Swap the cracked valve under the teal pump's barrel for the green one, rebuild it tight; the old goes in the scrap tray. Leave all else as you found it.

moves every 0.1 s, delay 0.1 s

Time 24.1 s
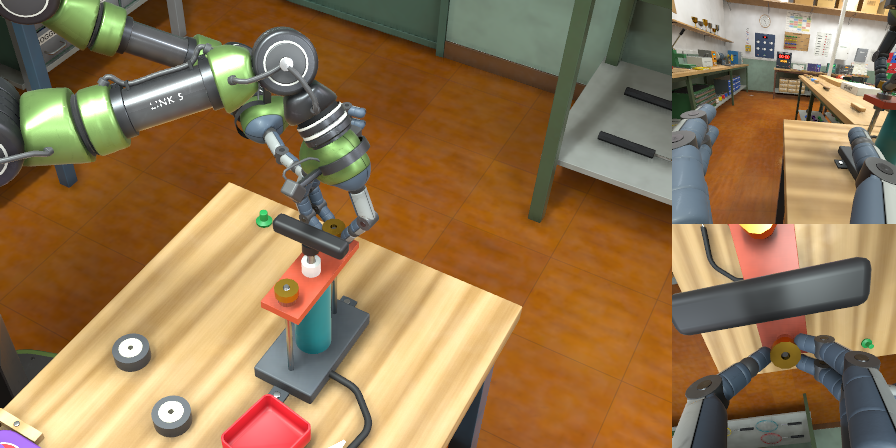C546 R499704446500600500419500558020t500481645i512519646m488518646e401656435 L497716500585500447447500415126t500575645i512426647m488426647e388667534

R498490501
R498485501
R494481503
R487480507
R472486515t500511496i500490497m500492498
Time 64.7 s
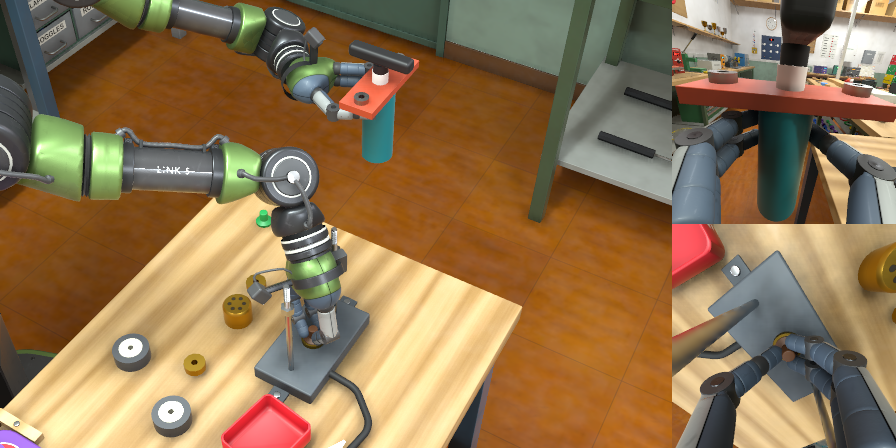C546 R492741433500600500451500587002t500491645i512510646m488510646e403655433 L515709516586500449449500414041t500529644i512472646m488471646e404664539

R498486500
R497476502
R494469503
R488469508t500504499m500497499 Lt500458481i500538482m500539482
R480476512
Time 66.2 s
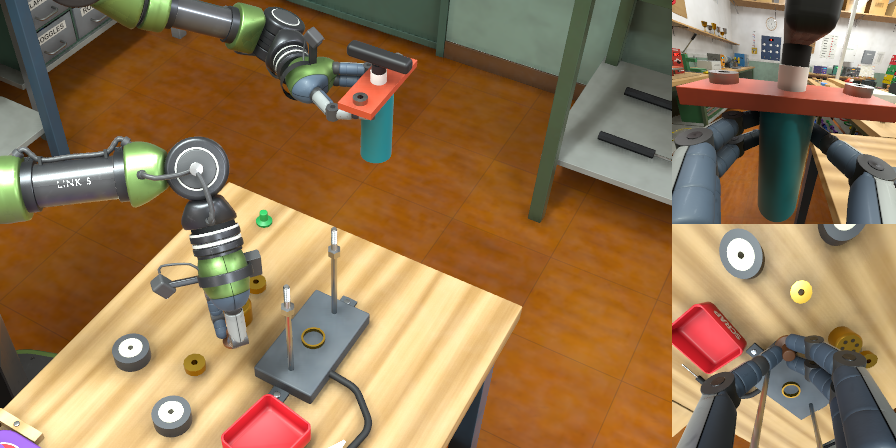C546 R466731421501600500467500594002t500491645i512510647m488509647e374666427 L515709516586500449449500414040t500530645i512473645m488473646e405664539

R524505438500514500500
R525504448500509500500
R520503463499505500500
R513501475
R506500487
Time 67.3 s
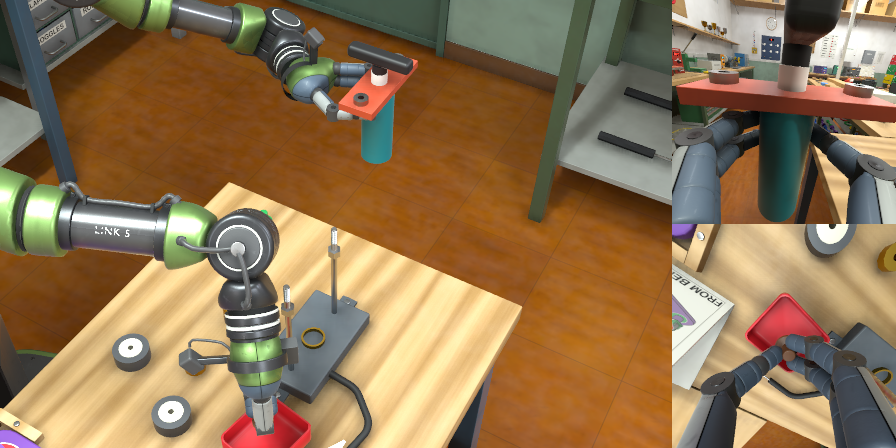C546 R477733396500600500483500599002t500491645i512510647m488509647e389662421 L515709516586500449449500414040t500530645i512473645m488473646e405664540

R500512501
R501521502
R503526503
R503526503
R503520502
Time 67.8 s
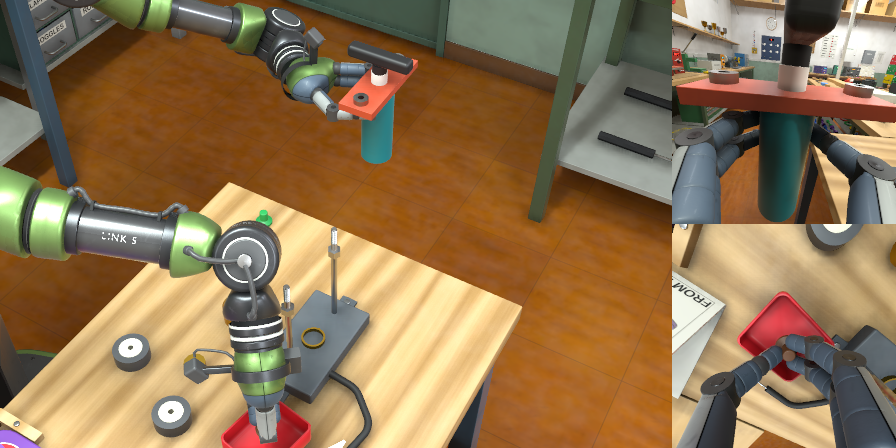C546 R478740396499600500483500599002t500491645i512510647m488509647e392661421 L515709516586500449449500414040t500530645i512473645m488473646e405664540

R500512501
R499505501
hold
hold
hold
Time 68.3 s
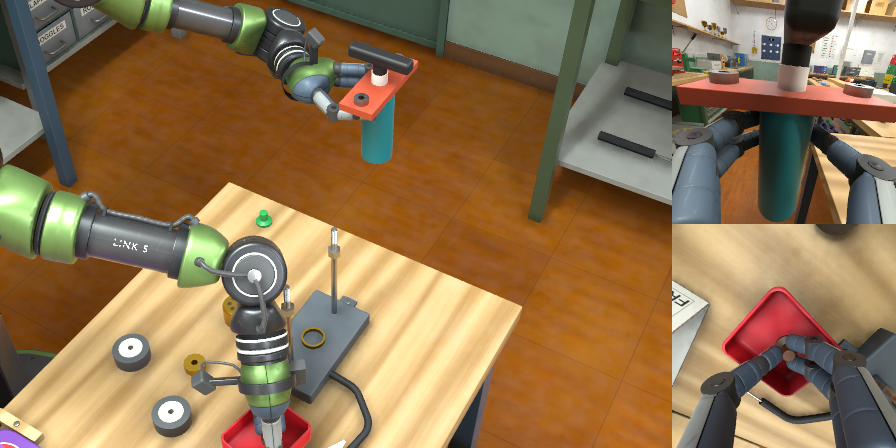C546 R479746397500600500483500599002t500491645i512510647m488509647e395660421 L515709516586500449449500414040t500530645i512473645m488473646e405664539

Rt500498500i500502500
Rt500498499m500495498
hold
Rt500498499i500502499
Rt500498499m500496498
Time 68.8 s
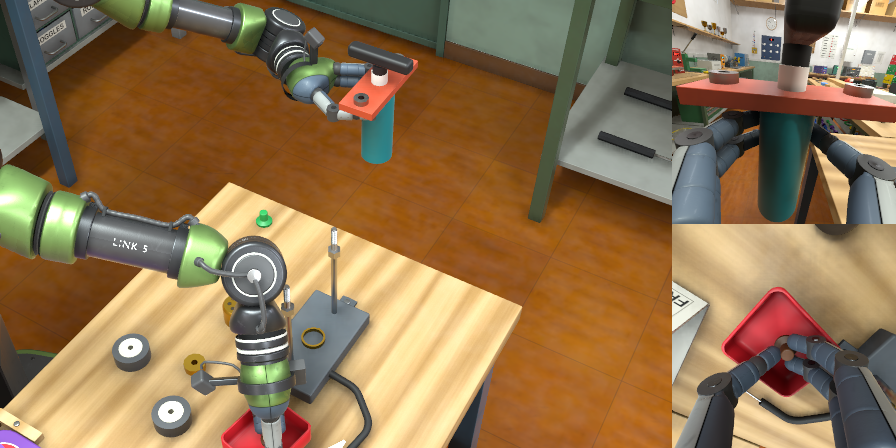C546 R479746397500600500483500599004t500488645i512512647m488507646e395660421 L515709516586500449449500414040t500530645i512473645m488473646e405664540

Rt500497500i500502500m500497499
Rt500496501i500502500m500499500
Rt500495501i500502500m500502501
hold
Rt500498501i500502500
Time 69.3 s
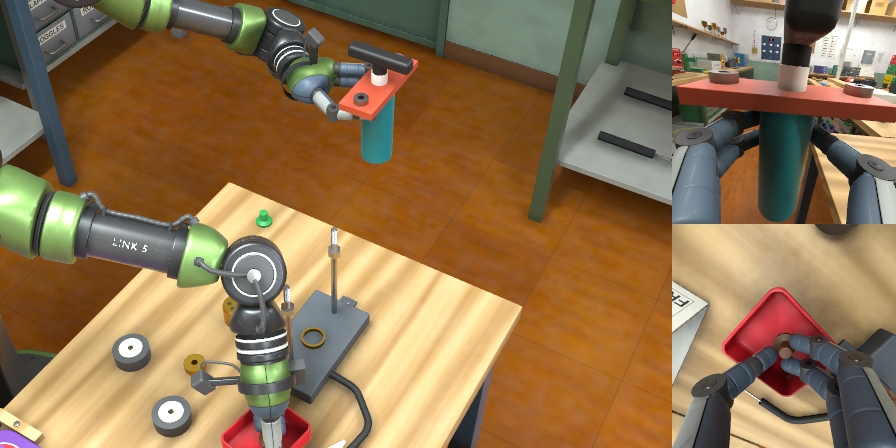C546 R479746397500600500483500599008t500484645i512514646m488504645e395660421 L515709516586500449449500414040t500530645i512473645m488473646e405664540

Ri500502500
Ri500502500
Ri500502500
R499498499t500499500m500513502
R499492499
R497485501m500511501
R490478509
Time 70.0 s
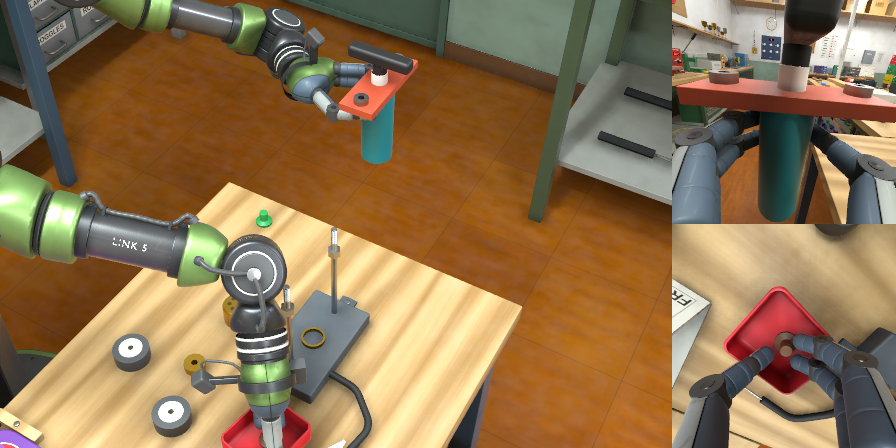C546 R479744397500600500483500599018t500481646i512518646m488515647e395660421 L515709516586500449449500414040t500530645i512473645m488473646e405664540

R481474519500499500500
R471472536500497500500
R466472551500494500500
R468475564500491500500
R474480571501488500500
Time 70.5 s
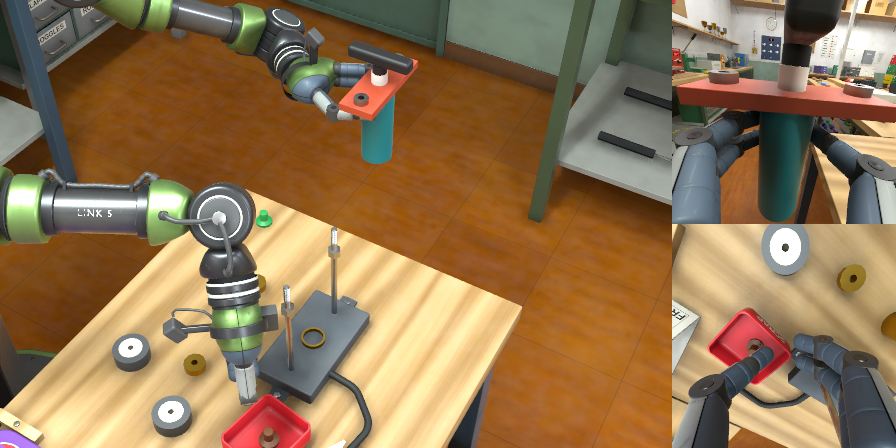C546 R470733411500600499479501598020t500481646i512518646m488518647e382664425 L515709516586500449449500414040t500530645i512473645m488473646e405664540

R482486576501486500500
R488490579501485500500
R495495580501484501500
R500498581501483501500
R505502581501483500500
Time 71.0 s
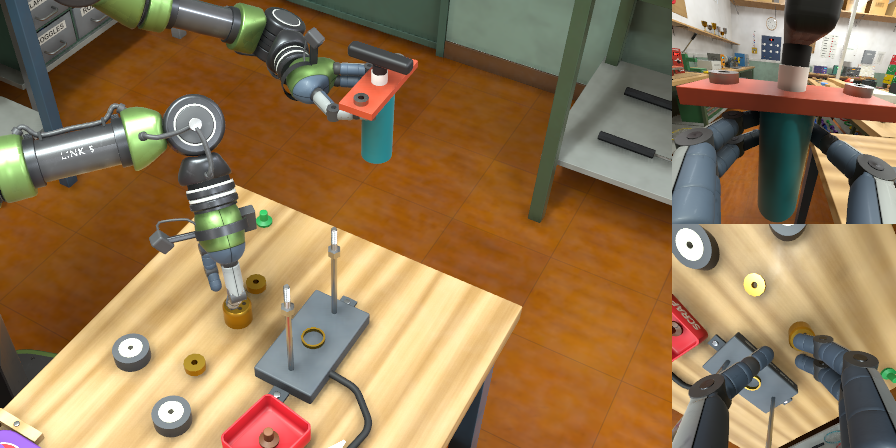C546 R464728444500600499459501591020t500481646i512518646m488518647e374666430 L515709516586500449449500414040t500530645i512473645m488473646e405664540

R508505581501484500500
R512508579501486500500
R514511577501488500500
R514513571501491500500
R512513562501494500500
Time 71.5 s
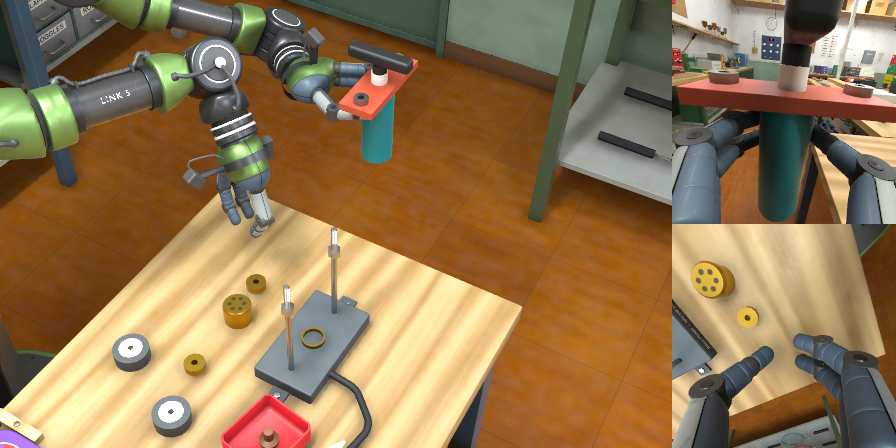C546 R468732479500600499440500580020t500481646i512518646m488518647e386661443 L515709517586500449449500414040t500530645i512473645m488473646e405664540

R508510546
R504507530
R501504514
hold
R499500500
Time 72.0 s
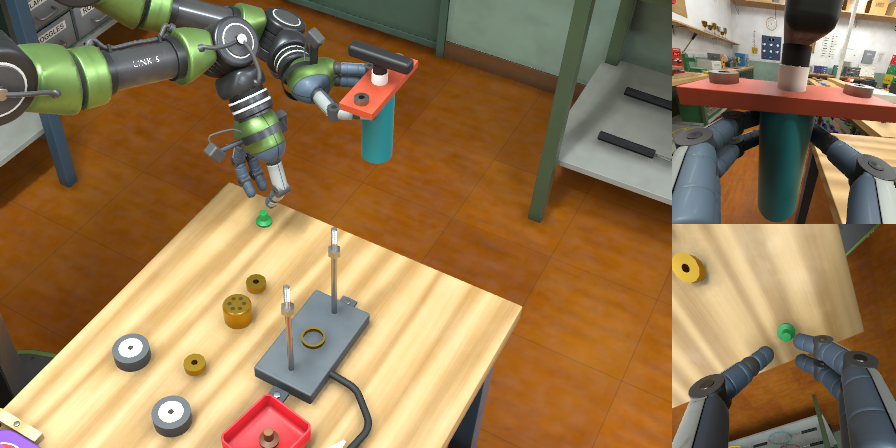C546 R472736496500600500437500577020t500481646i512518646m488518647e397652457 L515709517586500449449500414040t500530645i512473645m488473646e405664539

hold
hold
R498504499
R498510499
R498518498
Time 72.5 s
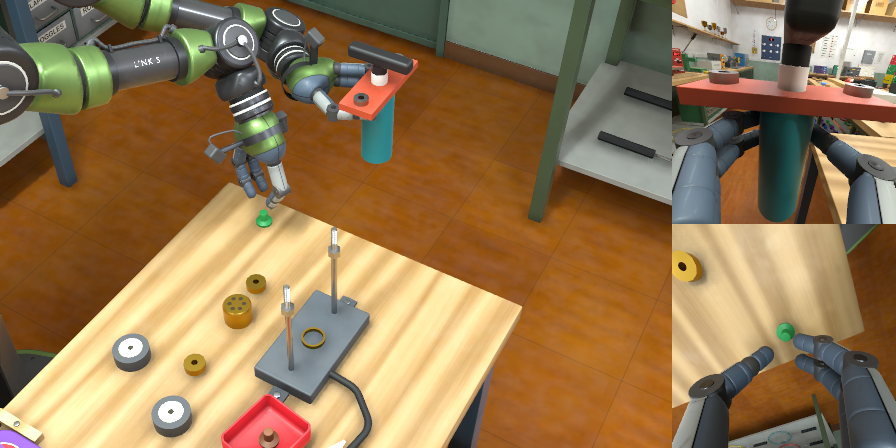C546 R472737496500600500437500578020t500481646i512518646m488518647e397652457 L515709516586500449449500414040t500530645i512473645m488473646e405664539

R499523498
R499523498
R499518498
R498509498
R498503498
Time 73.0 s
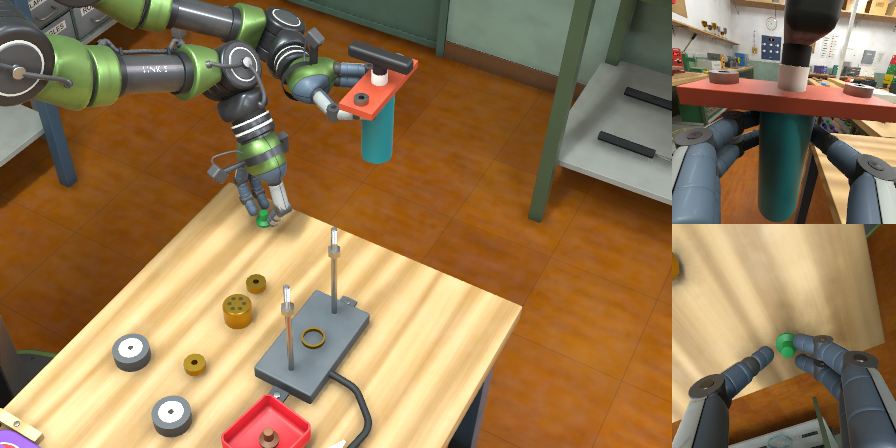C546 R472746495499600500437500578020t500481646i512518646m488518647e402648461 L515709517586500449449500414040t500530645i512473645m488473646e405664539

hold
hold
hold
Rt500505499i500497500m500496500
Rt500506499i500496500m500495500
Rt500506500m500495500
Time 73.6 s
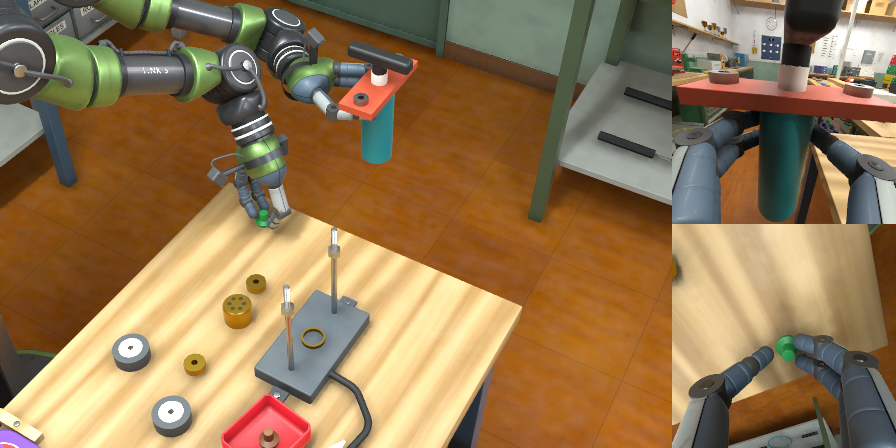C546 R472747495500600500437500578019t500482646i512517646m488518647e402647461 L515709516586500449449500414040t500530645i512473645m488473646e405664539

Rt500505500i500496500m500495500
Rt500504500i500496500m500495500
Rt500505500i500496500m500495500
Rt500505500i500496500m500495500
Rt500499500i500501500m500495500
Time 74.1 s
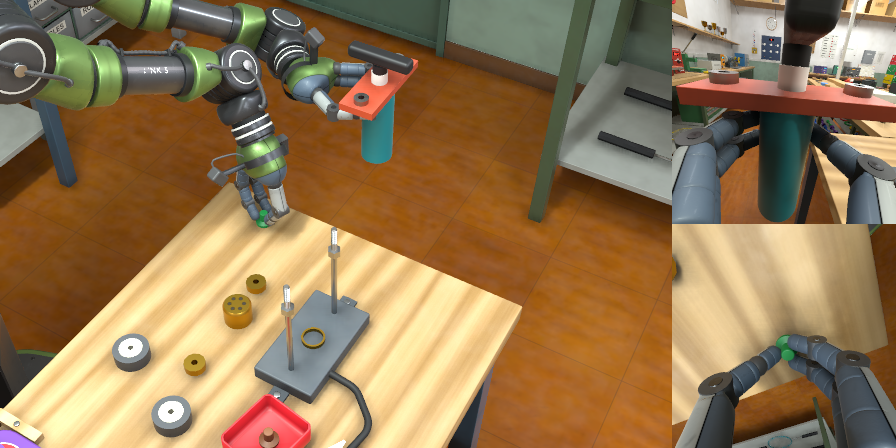C546 R472747495500600500437500578005t500489645i512512646m488510647e402647461 L515709516586500449449500414040t500530645i512473645m488473646e405664539

Rt500501500i500499500m500499500
Rt500505498i500496499m500497499 Li500536484m500537483
R499498499t500507497m500498498
R499493499t500505498i500497499
R499487499i500496498m500497498
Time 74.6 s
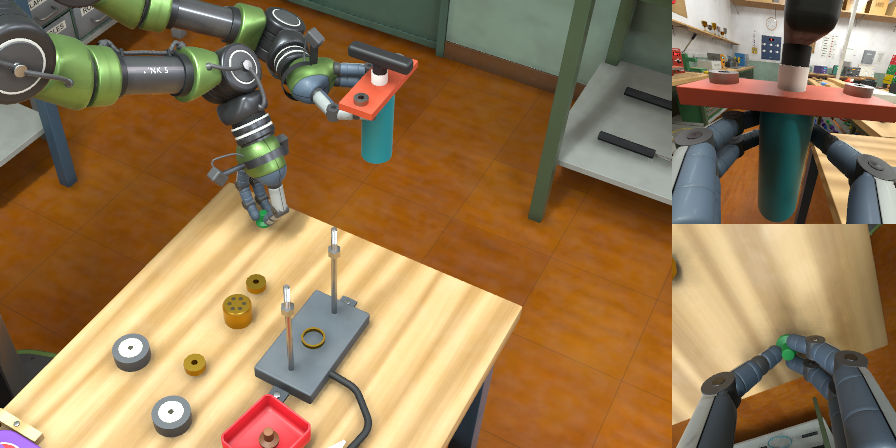C546 R472747495500600500437500577002t500491646i512511647m488508647e402647461 L515709516586500449449500414040t500530645i512473645m488473646e405664539

R498481496
R498477490
R499477473500501500500
R500479456500502500500
R502481439500505500500t500505499i500495499m500496499
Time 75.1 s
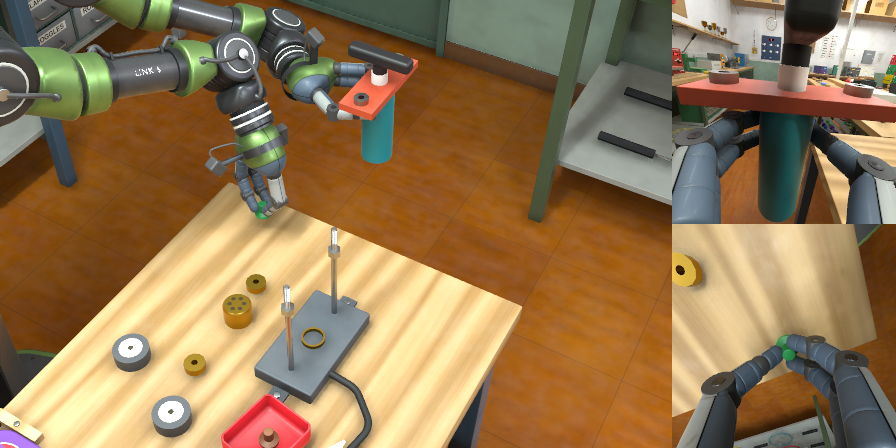C546 R472739492500600500437500578002t500491645i512511646m488509646e397653455 L515709517586500449449500414040t500530645i512473645m488473646e405664539

R505481429500507500500t500505498i500495498
R507482424500509500500
R509484423499509499500
R511486426499508499500
R514489432499507500500
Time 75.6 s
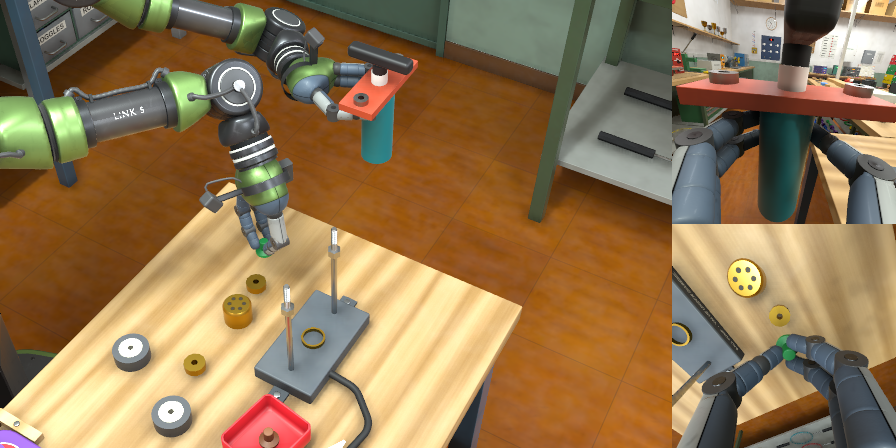C546 R475731462500600501445499584001t500492645i512511647m488508647e388661439 L515709516586500449449500414040t500530645i512473645m488473646e405664539

R518492445
R522496458
R528499468
R532503474
R527514481
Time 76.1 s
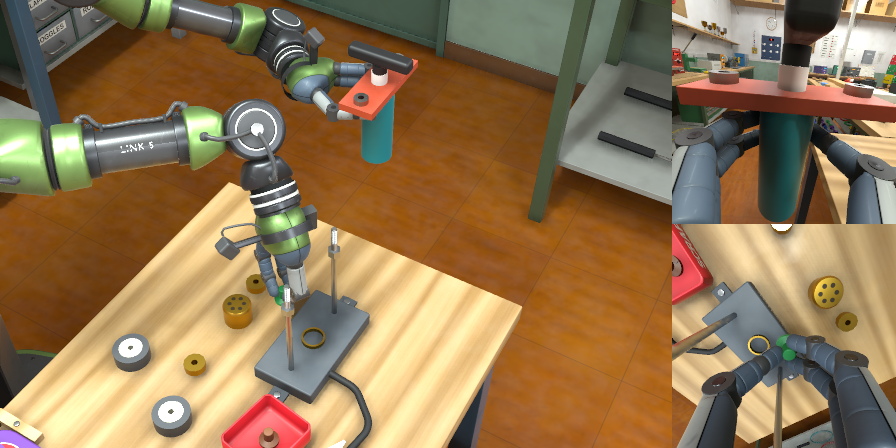C546 R484729439499600500451499587001t500492645i512511646m488508647e392660433 L515709516586500449449500414040t500530645i512473645m488473646e405664540

R518523488
R507526494
R501522497
R498513499
hold
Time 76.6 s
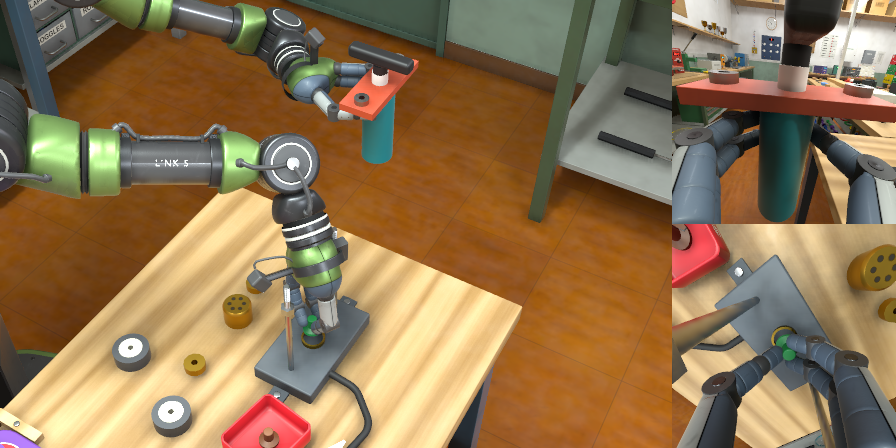C546 R492737434499600500451500587001t500492645i512511646m488508647e402656433 L515709516586500449449500414040t500530645i512473645m488473646e405664540

hold
hold
R500500498
R500501498
R500502498
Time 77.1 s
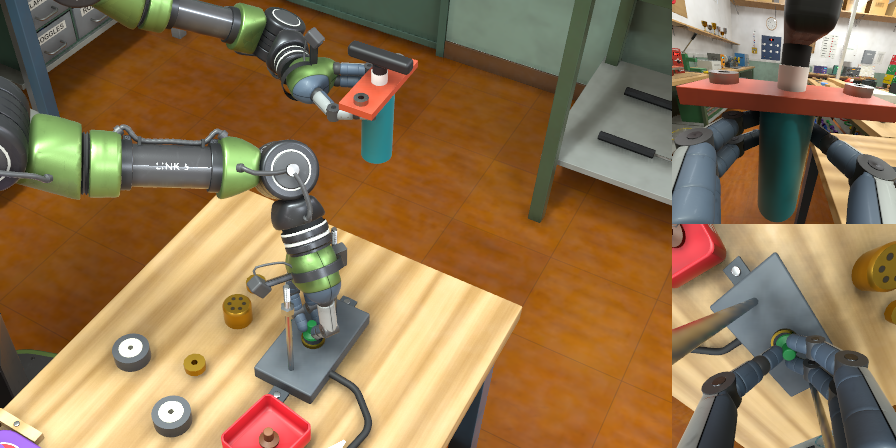C546 R492739434500600500450500587001t500492645i512511646m488508647e403655433 L515709516586500449449500414040t500530645i512473645m488473646e405664540

R499503498
R499504499
R499505499
hold
hold
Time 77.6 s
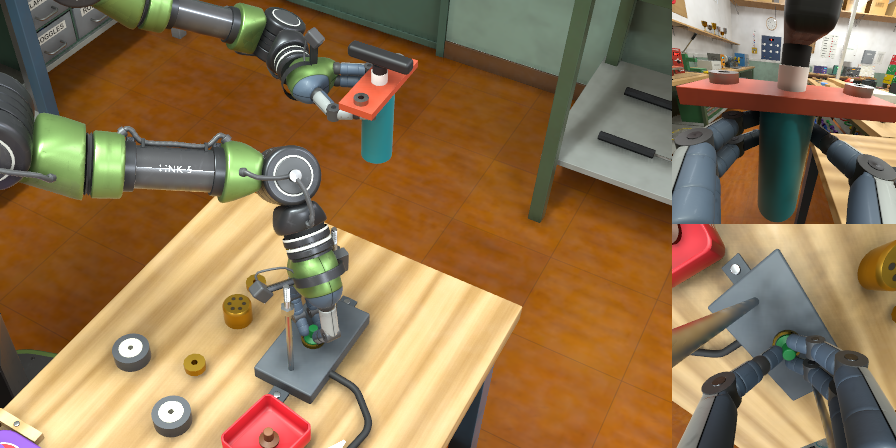C546 R492741434500600500451500587001t500492645i512511646m488508647e404655433 L515709516586500449449500414040t500530645i512473645m488473646e405664540

hold
Rt500498500i500502500
hold
Rt500498499m500496498
Rt500498499i500502499m500496498
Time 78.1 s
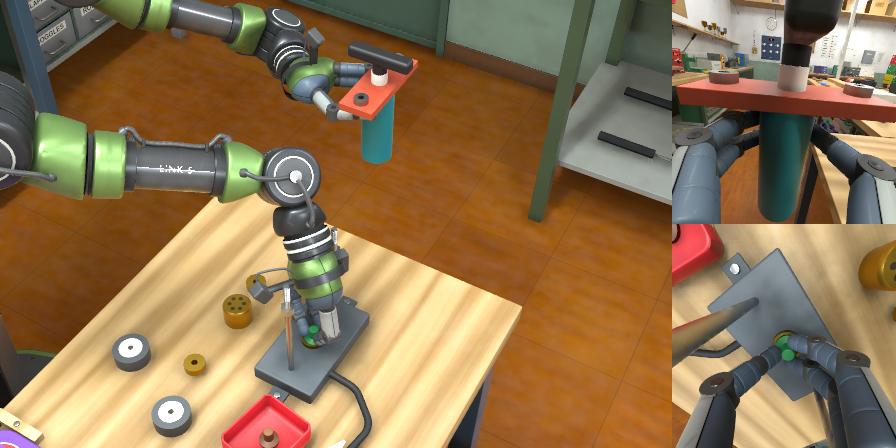C546 R493741434500600500451500587003t500489645i512512646m488507646e404654433 L515709516586500449449500414040t500530645i512473645m488473646e405664540

Rt500498499
Rt500498499i500502499m500497498
Rt500497500
Rt500496501i500503500m500500499
Rt500495501i500503500m500501500
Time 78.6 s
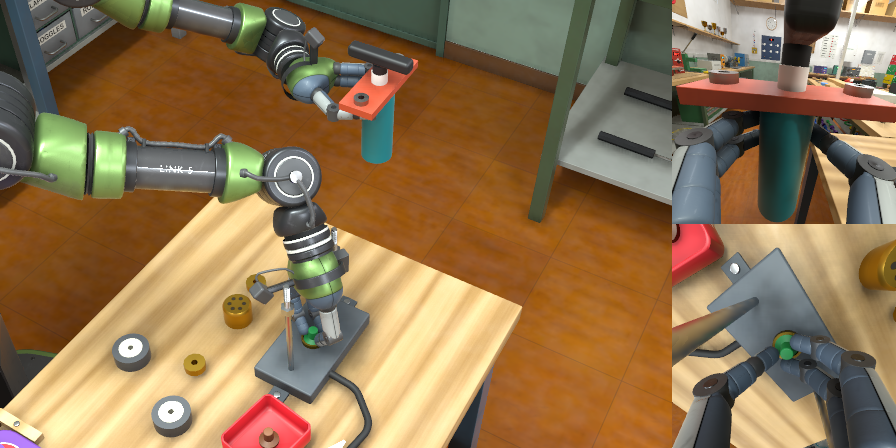C546 R493741434500600500450500587006t500486644i512515645m488503644e404654433 L515709516586500449449500414040t500530645i512473645m488473646e405664540

Rt500496501i500504501
Ri500504501m500501501
Ri500504501
Rt500499500i500504500
R498498500t500497500i500501500m500516502
R498492500t500489500i500508500m500524502
R497485500t500484500i500513501m500528502
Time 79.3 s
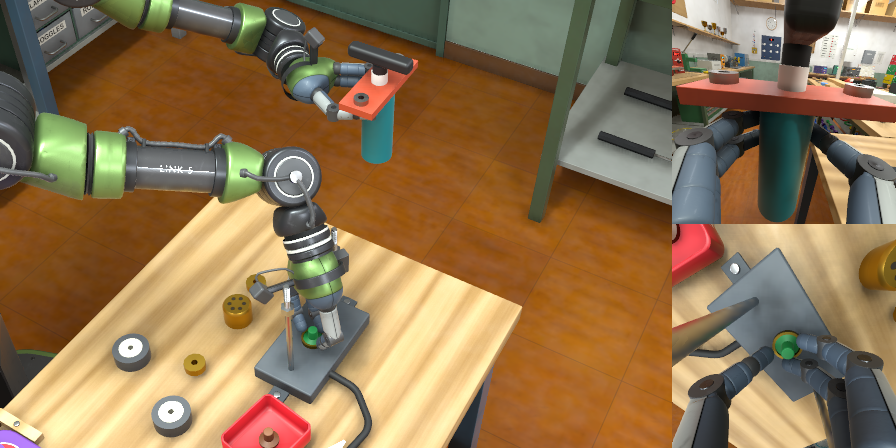C546 R493741434500600500451500587015t500481645i512521646m488506645e404654433 L515709516586500449449500414040t500530645i512473645m488473646e405664540

R496474501
R492467504i500508500
R481469510
R470478517
R461490524
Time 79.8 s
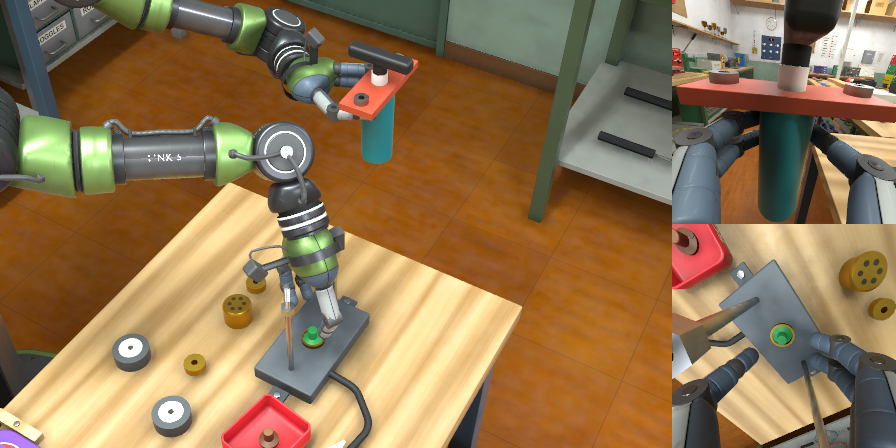C546 R490731435500600500451500587051t500465645i512533647m488533647e398658433 L515709516586500449449500414040t500530645i512473645m488473646e405664540

R457499528
R453508526
R452514521
R460515513
R471512506
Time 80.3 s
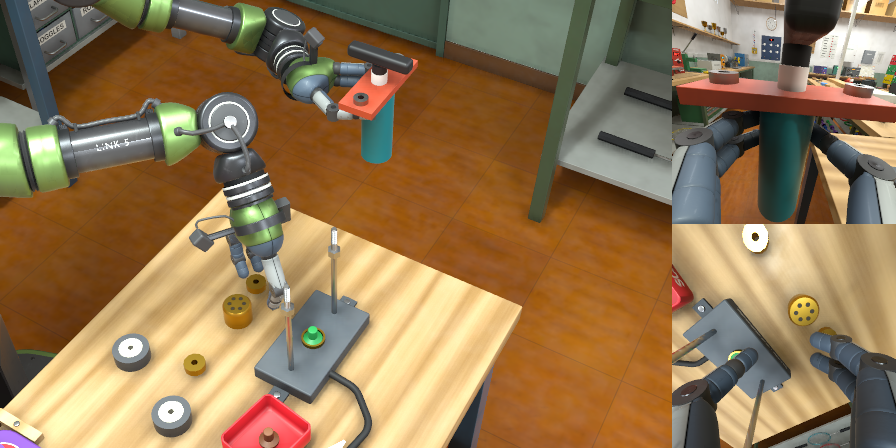C546 R472731446500600500450500587052t500465645i512534646m488534647e382664433 L515709517586500449449500414040t500530645i512473645m488473646e405664540

R484507501
hold
hold
hold
R499505500
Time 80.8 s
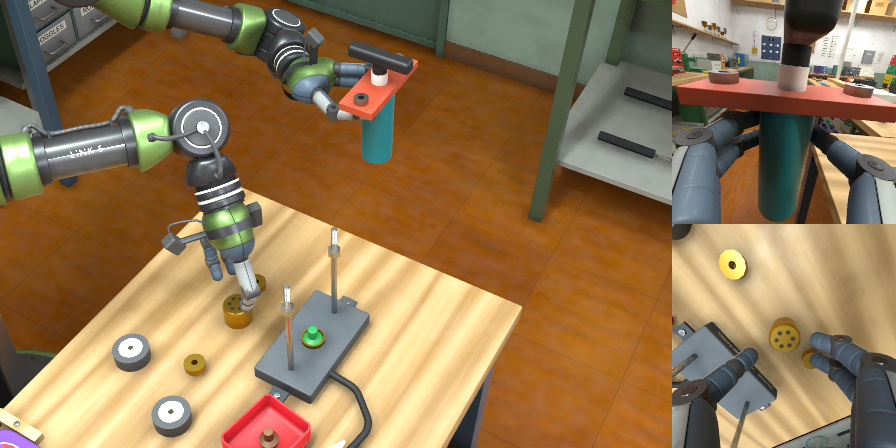C546 R465735448500600500451500587052t500465645i512534646m488534647e376665432 L515709516586500449449500414040t500530645i512473645m488473646e405664540

R499511500
R498520500
R499524499
R499524499
R499519499
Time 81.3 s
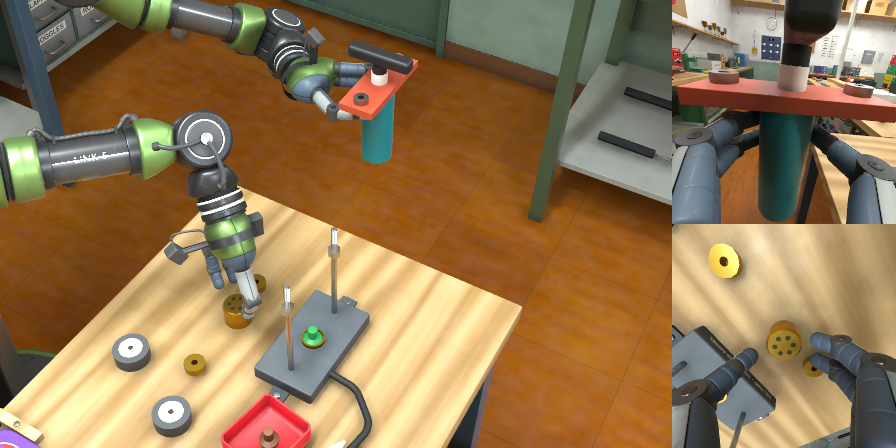C546 R465741448499600500450500587052t500465645i512534646m488534647e378665432 L515709516586500449449500414040t500530645i512473645m488473646e405664540

hold
R498504500
hold
R498500499
hold
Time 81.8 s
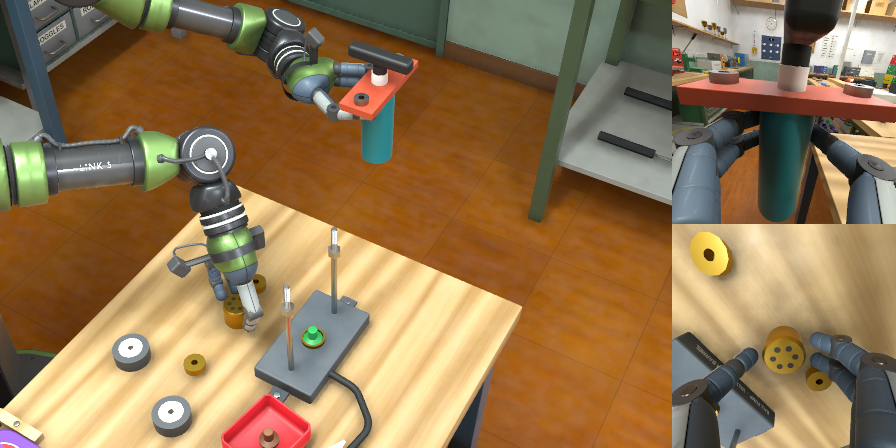C546 R465746448500600500450500587052t500465645i512534646m488534647e379664433 L515709516586500449449500414040t500530645i512473645m488473646e405664540

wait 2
Rt500508500i500492500m500491500
Rt500502500i500499500m500498500
Rt500508498i500494499m500493499
Rt500505500i500495500m500495500
Ri500495500
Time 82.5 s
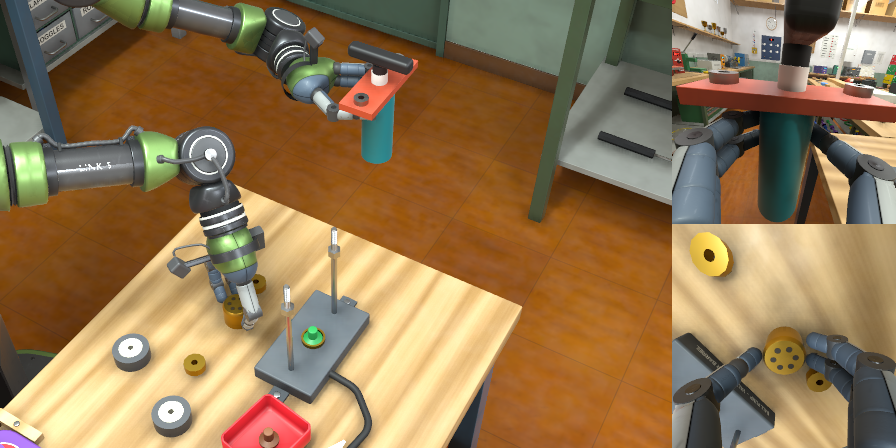C546 R465746448500600500450500587043t500469645i512530646m488529647e379664433 L515709516586500449449500414040t500530645i512473645m488473646e405664540

Rt500503501i500496500m500496500
Rt500500501i500500501m500499500
Rt500507498i500495499m500494499
Rt500515495i500489497m500489497
Rt500519492i500485495m500485495
R499496499t500518493
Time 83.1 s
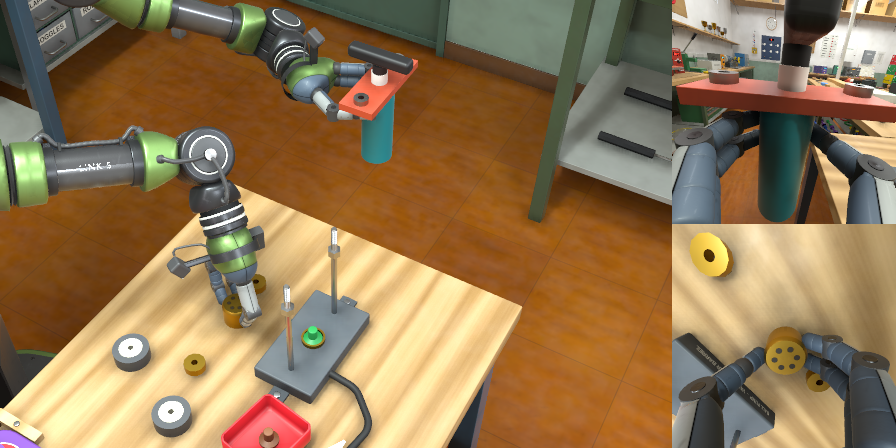C546 R465746448500600500450500587033t500475645i512526646m488525647e379664433 L515709516586500449449500414040t500530645i512473645m488473646e405664540

R499490500t500518494i500484496m500484495
R500482499
R502475498
R511469494i500484495
R524464489
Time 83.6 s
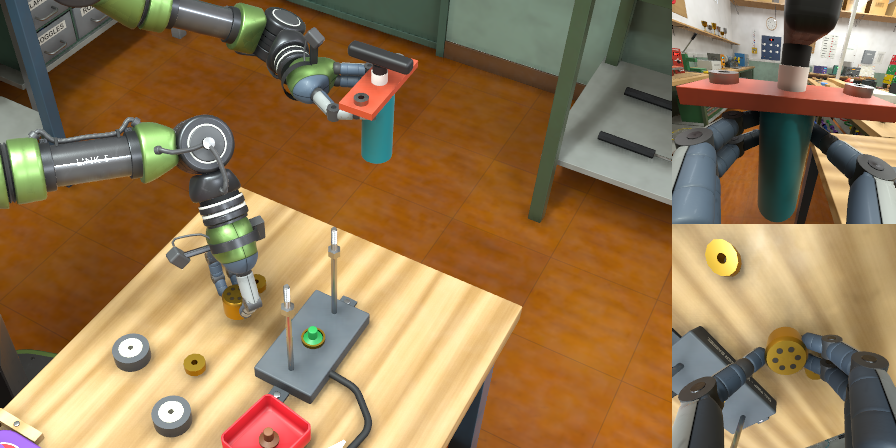C546 R466740448500600500450500587032t500476644i512525647m488524646e378665432 L515709516586500449449500414040t500530645i512473645m488473646e405664540

R537466483
R545474478
R547485475
R544494474
R535504477
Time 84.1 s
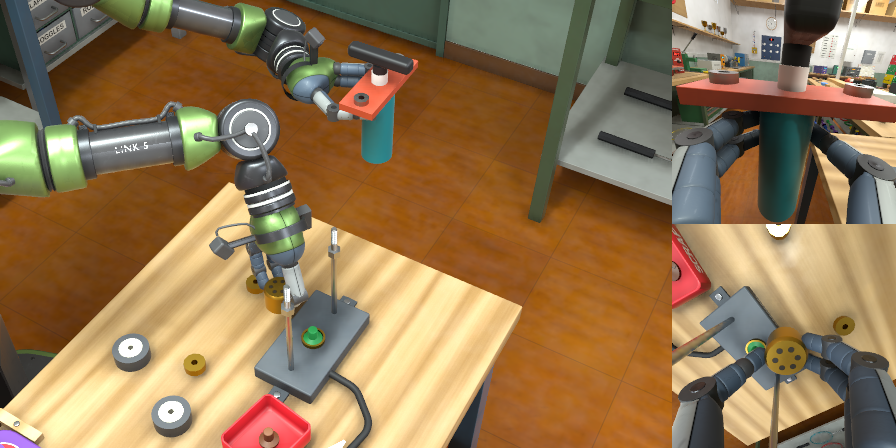C546 R483729440499600500451500587032t500476644i512525646m488524646e389661433 L515709516586500449449500414040t500530645i512473645m488473646e405664540

R524516483
R513523490
R505523495
R500516498
hold
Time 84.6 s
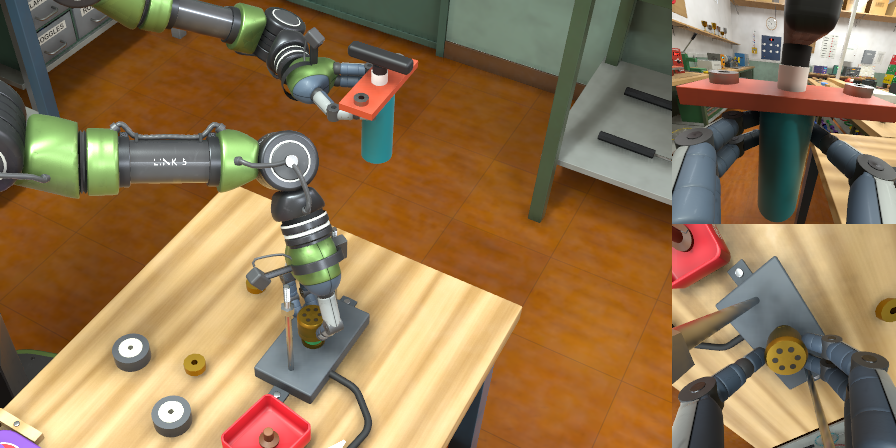C546 R492737434499600500450500587032t500476644i512525646m488524646e401656433 L515709516586500449449500414040t500530645i512473645m488473646e404664539

R498502500
hold
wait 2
R499499499
R499500498
R499501498
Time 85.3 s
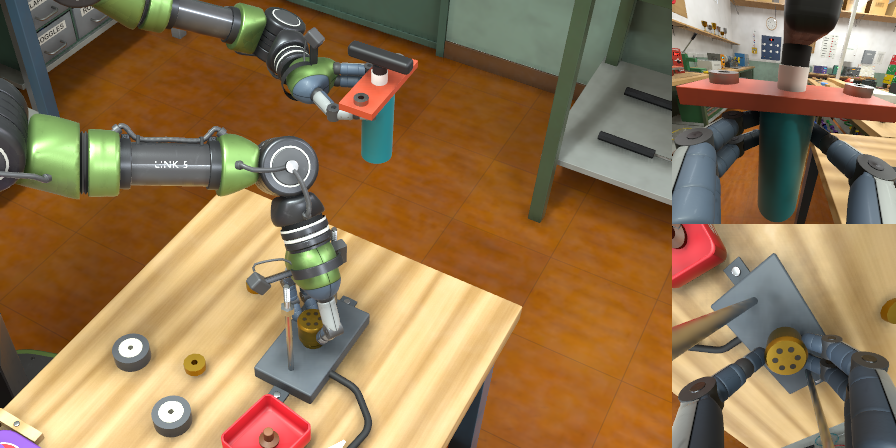C546 R492738434500600500450500587032t500476644i512525646m488524646e402656433 L515709516586500449449500414040t500530645i512473645m488473646e405664540

R498502499
R498502499
R499502499
R499503499
R499503499
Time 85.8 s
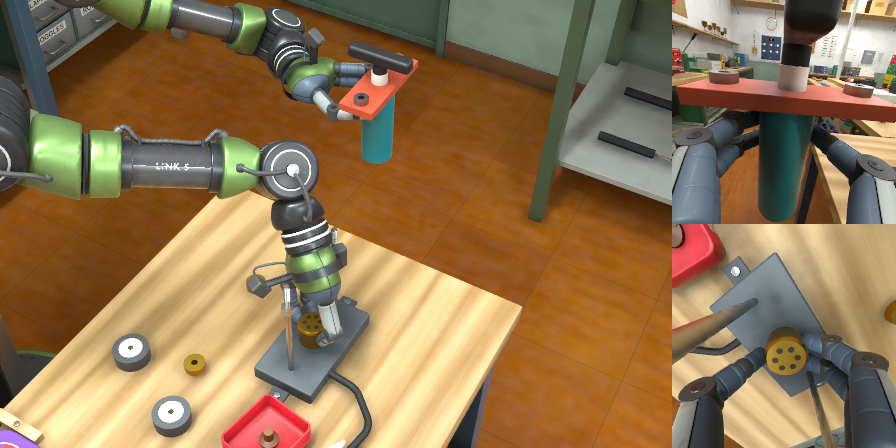C546 R492739434500600500450500587032t500476644i512525646m488524646e403655433 L515709516586500449449500414040t500530645i512473645m488473646e405664540

R498503500
hold
hold
hold
R498500499t500509498i500492498m500492498
Rt500501500i500499500m500499500
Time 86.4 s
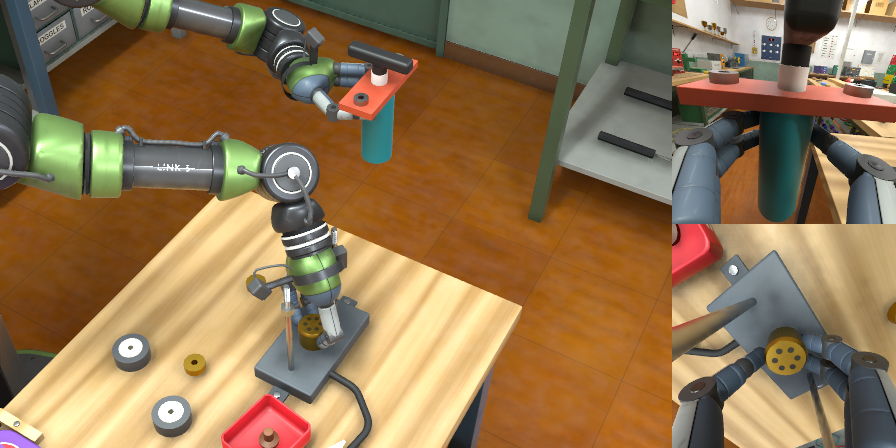C546 R492740434500600500451500587032t500476644i512525646m488524646e403655434 L515709516586500449449500414040t500530645i512473645m488473646e405664540

Rt500499500i500502500m500502500
R499498499t500498500i500503500m500503500
R499493499t500497500i500504500m500504500
R498486500t500493500i500507500m500508500 L498498498
R496475501t500493500 L495497494
R492469504 L491497488
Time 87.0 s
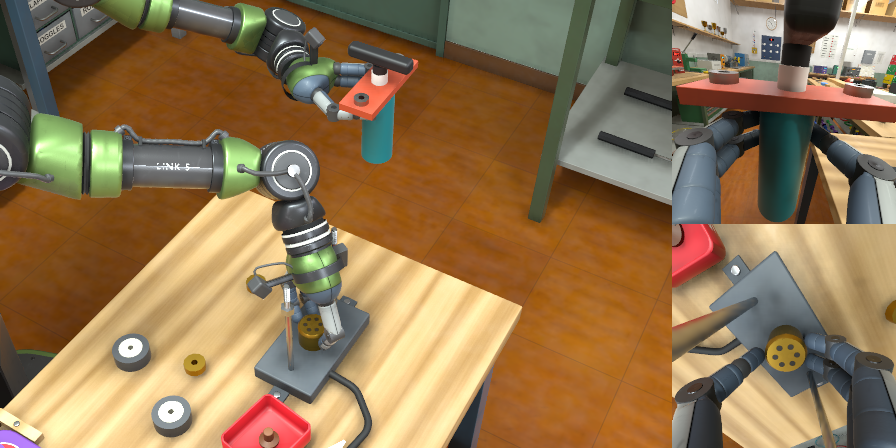C546 R492739434500600500451500587041t500471645i512530647m488529647e403655433 L515709516586500449449500414040t500530645i512473645m488473646e405664540

R481471510 L484498476
R469479517 L478498464
R456489522 L472498455t500456478i500536485
R449495522500499500500t500499501 L470497451
R443497514500496500500 L468498450
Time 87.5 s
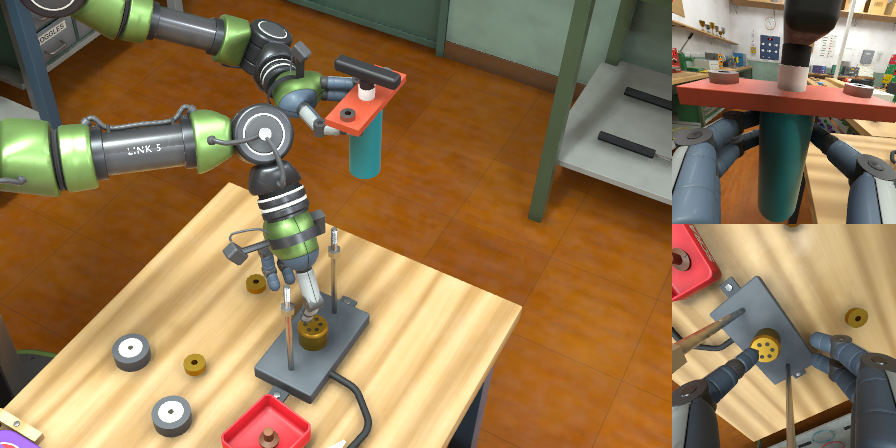C546 R483729440500600500450500587051t500466645i512534646m488534646e391661433 L509709505586500449449500414040t500530645i512473646m488473646e395666535

R441496501500493500500 L469498450
R444495479501490500500 L469498449
R449494460501488500500 L469498449
R457493444500487500500 L468498449
R463493438500488500500 L469498449
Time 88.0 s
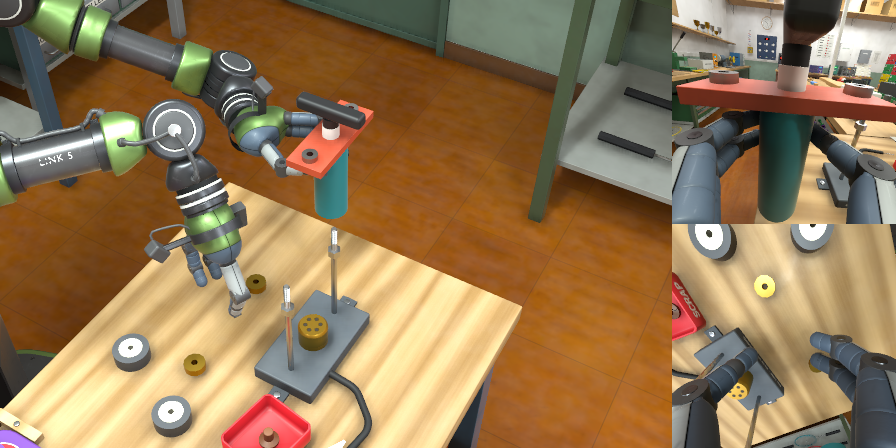C546 R459727437500600500441500581052t500465646i512534646m488534646e366667427 L496709483586500450450500414040t500530645i512473646m488473646e381667532

R470494440499490500500 L469498450
R475496447499493500500 L469499450
R482497461499496500500 L469499451
R488498475 L471499451
R493499487 L478498451
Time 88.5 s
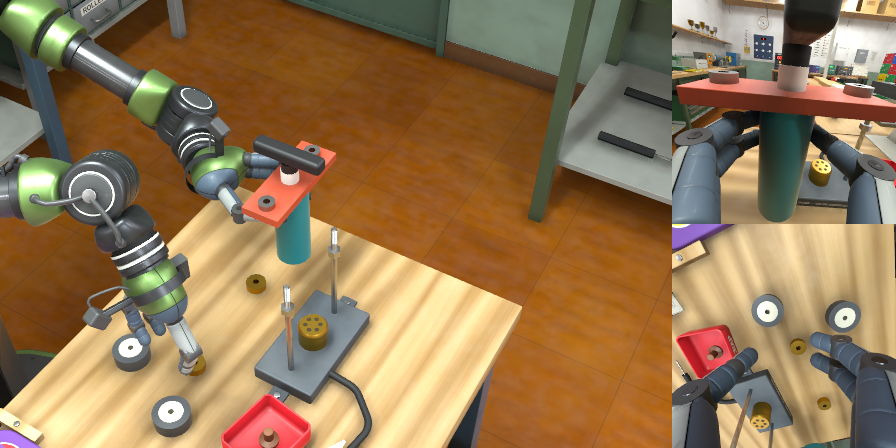C546 R447725413500600500431500572052t500465646i512534646m488534646e348667424 L483709461586500450450500414040t500530645i512473646m488473646e374667535

L488498453
L504498459
L517499467
L526498474
L528498480
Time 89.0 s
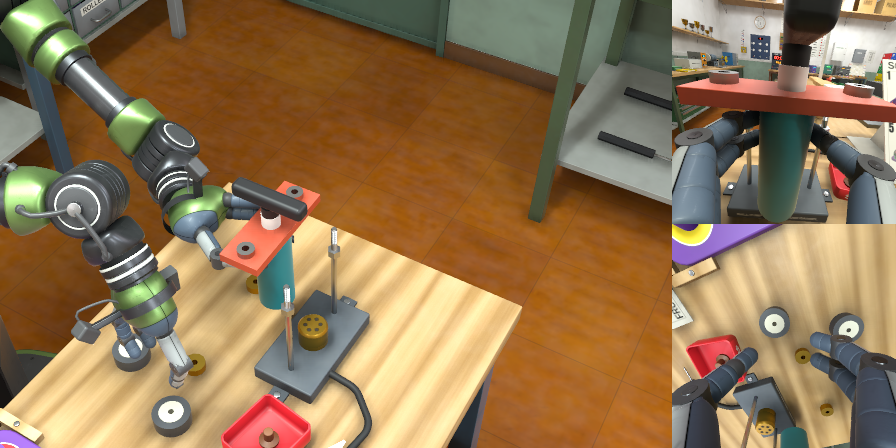C546 R445725409500600500430500572052t500465646i512534646m488534646e346667425 L480709442586500450450500414040t500530645i512473646m488473646e381667532

L524498485
L518498490
L510498494
hold
L500498500
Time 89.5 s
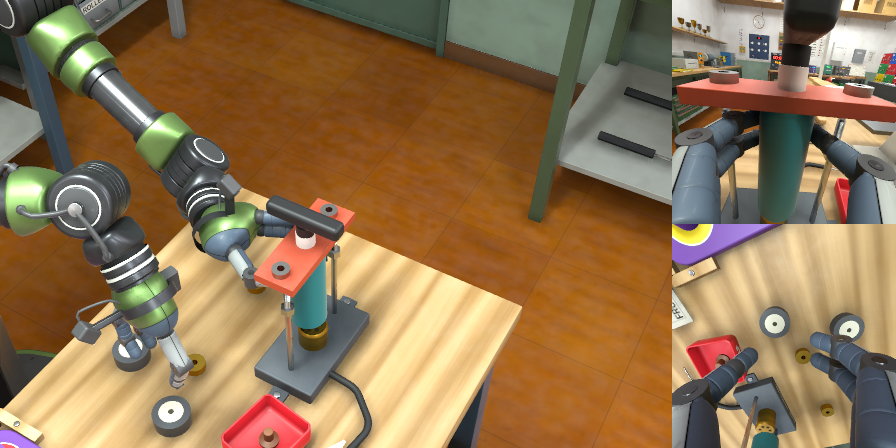C546 R445725409500600500430500572052t500465646i512534646m488534646e346667425 L490709435586500449449500414040t500530645i512473646m488473646e391666524

hold
R499499501
hold
hold
R499499501 L499498501
R500499502 L499499502
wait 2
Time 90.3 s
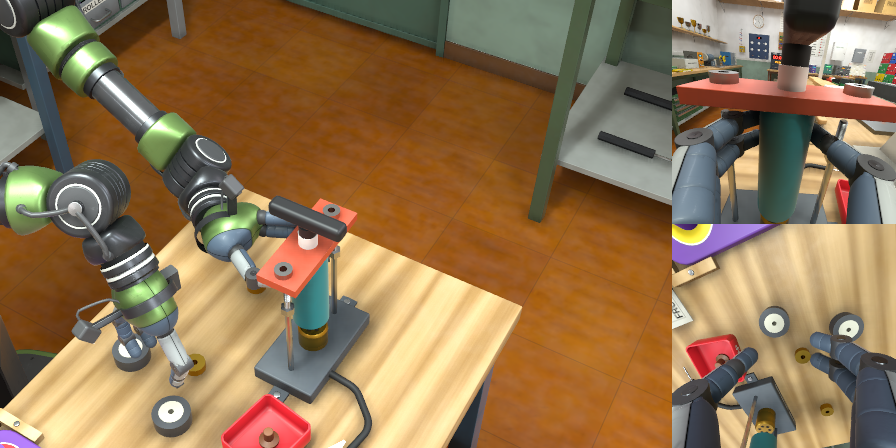C546 R445725410500600500430500572052t500465646i512534646m488534646e346667425 L490709435586500449449500414040t500530645i512473646m488473646e391666524

hold
L501500500500501500500
L502503500499502500500
L502506500
L500508500
L499509500
